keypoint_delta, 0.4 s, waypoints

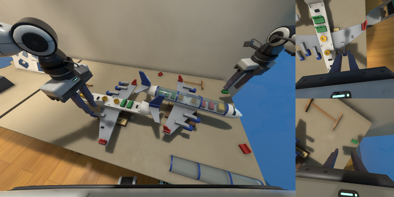R 468 369 411, 1 99 12, 99 -3 13, 53. L -234 331 238, 0 100 0, -26 0 -97, 23. Base. Head 0 49. Camera 474, 0 75 66, 100 0 0

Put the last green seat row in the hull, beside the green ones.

R545557550506496533505499491 L500500500500501500500501500 B500500500 E500500
